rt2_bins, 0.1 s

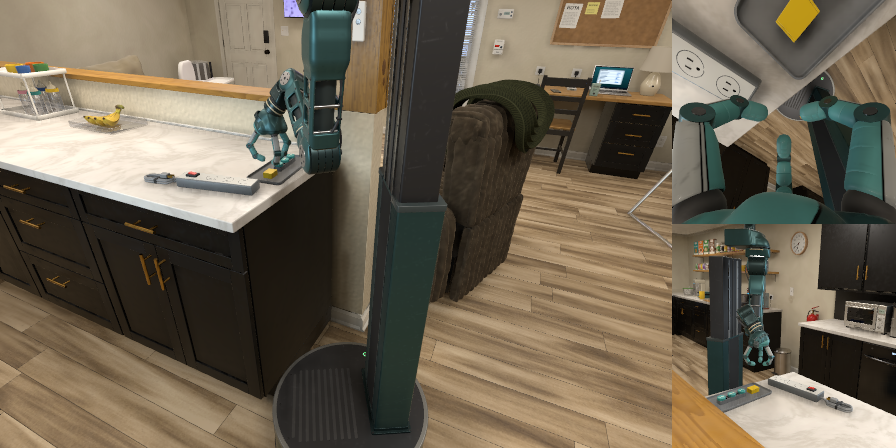R 232 -283 90, 3 2 -100, -98 20 -2, 41, tips 0 -29 136, 25 14 136, -25 14 136. Base. Camera 121 814 491, -7 -87 -49, -100 7 1

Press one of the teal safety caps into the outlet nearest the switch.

0 126 113 127 129 127 114 184 128 128 128 128 128 128 128 128 128 128 128 128
